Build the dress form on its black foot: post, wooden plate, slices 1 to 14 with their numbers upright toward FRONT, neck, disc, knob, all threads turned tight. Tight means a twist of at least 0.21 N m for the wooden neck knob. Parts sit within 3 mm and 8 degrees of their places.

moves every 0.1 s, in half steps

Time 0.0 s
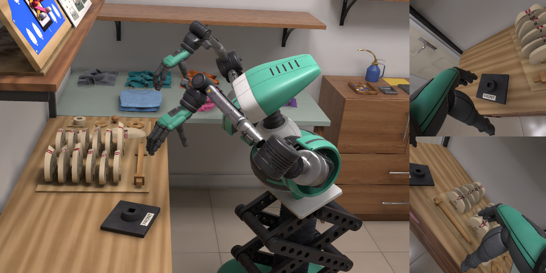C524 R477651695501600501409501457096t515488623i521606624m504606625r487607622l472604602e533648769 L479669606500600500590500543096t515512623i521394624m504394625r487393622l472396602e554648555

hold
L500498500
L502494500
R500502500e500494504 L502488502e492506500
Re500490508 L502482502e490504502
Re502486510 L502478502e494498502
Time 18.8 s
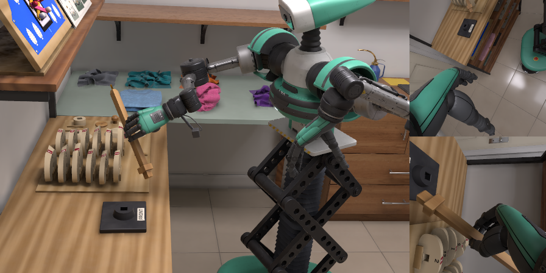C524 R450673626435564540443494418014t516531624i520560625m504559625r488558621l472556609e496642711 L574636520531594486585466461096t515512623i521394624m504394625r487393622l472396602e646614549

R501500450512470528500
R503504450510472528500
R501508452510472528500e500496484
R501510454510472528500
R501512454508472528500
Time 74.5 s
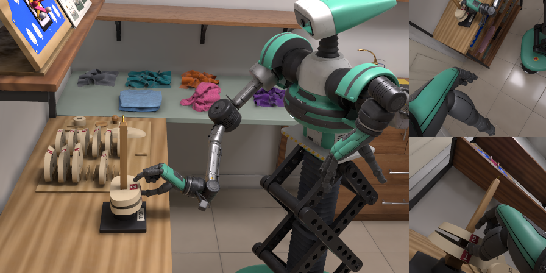C524 R460698593407534490466406496020t515521624i515570625m506544574r490541566l479539560e526669675 L590636504532594487587466464096t515512623i521394624m504394625r487393622l472396602e661614536

R530514506
R528514504
R518510502t500502500
Rt500503500
Rt500502500
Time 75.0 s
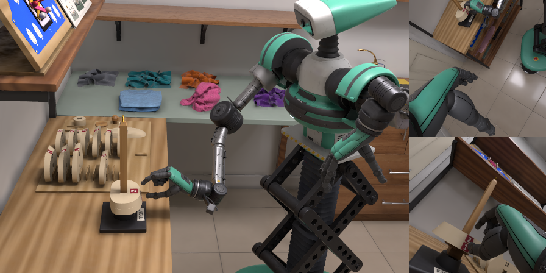C524 R465701594407534490466406496018t515524624i515570625m506544574r490541566l479539560e527671676 L590636504532594487587466464096t515512623i521394624m504394625r487393622l472396602e661614536

hold
hold
R508486514500500498500
R516472528500500496500e475492544
R523454542500500490500
R525438546502500484500
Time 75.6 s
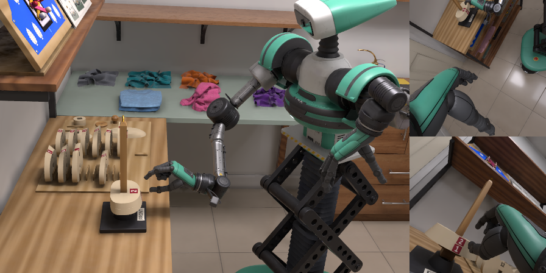C524 R468696598408537490463407496017t515524624i515570625m506544574r490541566l479539560e523670683 L590636504532594487587466464096t515512623i521394624m504394625r487393622l472396602e661614536

R525424548504500476500
R523418548504502472500
R521418544504502468500e473470556
R518424536502500468500
R512440526502500474500
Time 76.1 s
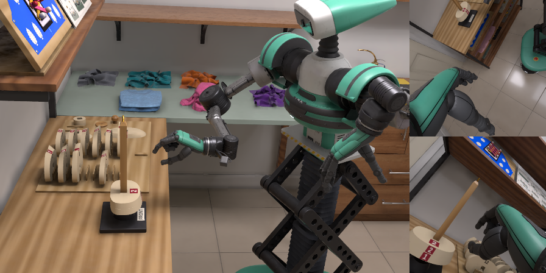C524 R474678609420559492441419494017t515524624i515570625m506544574r490541566l479539560e516664699 L591636504532594487587466464096t515512623i521394624m504394625r487393622l472396602e661614536

R508460518502500482500
R504480510
hold
hold
hold
hold
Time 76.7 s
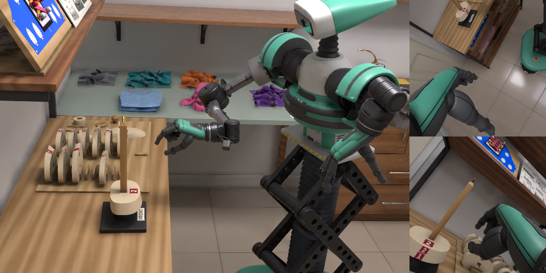C524 R475673612425565492435424493017t515524624i515570625m506544574r490541566l479539560e515662702 L590636504532594487587466464096t515512623i521394624m504394625r487393622l472396602e661614536

B500499501
B501492507
B502480518
B504464531
B505452541
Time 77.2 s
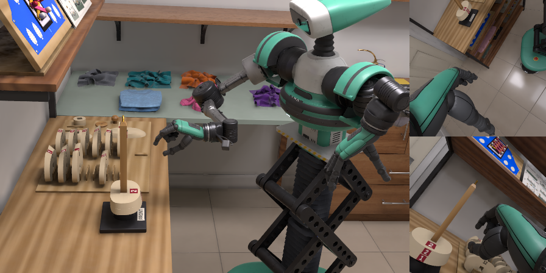C524 R473673610425565488436424489017t515524624i515570625m506544574r490541566l479539560e510663703 L595637510532594489589466469096t515512623i521394624m504394625r487393622l472396602e663614544

B506443548
B507440552
B507442551
R500500496 B507449545
B505460535
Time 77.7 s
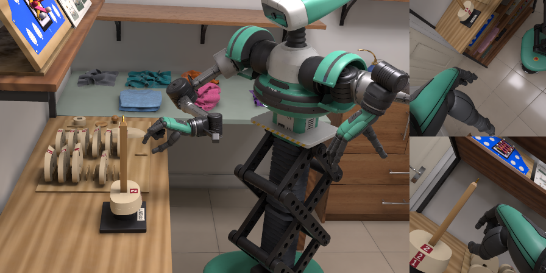C524 R464673613428565475438424479017t515524624i515570625m506544574r490541566l479539560e486662709 L601635534534594494593466484096t515512623i521394624m504394625r487393622l472396602e663614577

B503474523
B501489510
hold
hold
hold
